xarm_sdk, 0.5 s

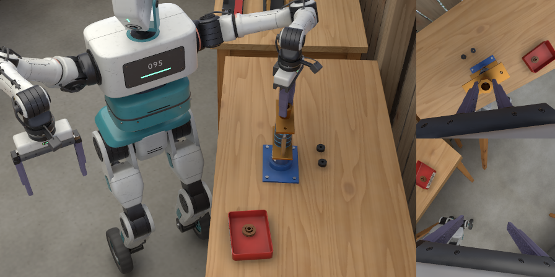R 472 -407 1193, 0 0 -100, 0 -100 0, 128. L 408 318 1076, 0 0 -100, 59 -81 0, 39. Camera 1532 -491 2301, -64 31 -70, 45 89 -2
right.set_servo_cartesian([472.4, -406.9, 1193.1, 180.0, 0.0, 0.0])
right.set_gripper_position(850)
left.set_servo_cartesian([408.2, 318.1, 1075.8, -179.8, -0.2, 36.2])
left.set_gripper_position(257)

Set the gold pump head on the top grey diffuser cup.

right.set_servo_cartesian([472.1, -407.0, 1193.2, 180.0, 0.0, -0.1])
left.set_servo_cartesian([407.4, 316.6, 1066.3, -179.8, -0.2, 36.2])
left.set_gripper_position(0)
